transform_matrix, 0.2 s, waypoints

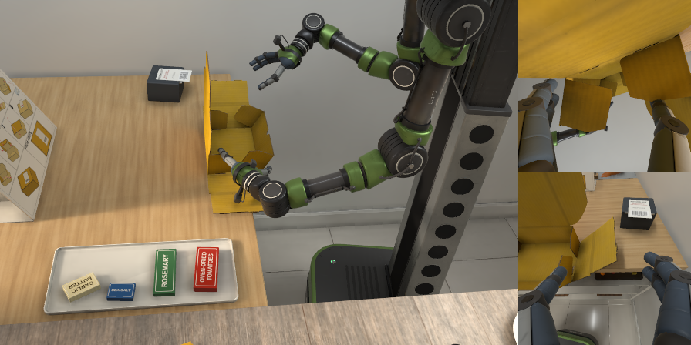R 487 -256 140, 81 16 -56, 22 -98 4, 110, tips 0 -64 145, 12 63 146, -12 63 147. L 507 89 49, 10 -92 -37, 91 -6 40, 126, tips 0 76 145, 12 -74 147, -12 -74 147. Base. Camera 462 1388 1096, 0 -77 -64, -100 -4 5
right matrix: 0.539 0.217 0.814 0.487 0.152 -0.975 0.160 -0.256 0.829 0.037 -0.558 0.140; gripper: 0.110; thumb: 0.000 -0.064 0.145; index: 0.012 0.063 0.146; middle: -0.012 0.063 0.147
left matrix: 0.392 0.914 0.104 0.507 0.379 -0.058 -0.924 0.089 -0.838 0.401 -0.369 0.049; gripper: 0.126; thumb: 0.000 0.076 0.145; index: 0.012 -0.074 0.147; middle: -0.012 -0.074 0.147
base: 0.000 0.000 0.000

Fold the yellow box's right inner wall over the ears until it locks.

right matrix: 0.362 0.243 0.900 0.490 0.212 -0.962 0.175 -0.294 0.908 0.127 -0.400 0.112; middle: -0.012 0.062 0.146
left matrix: 0.345 0.935 0.082 0.505 0.384 -0.061 -0.921 0.087 -0.857 0.349 -0.380 0.038; gripper: 0.117; thumb: 0.000 0.061 0.150
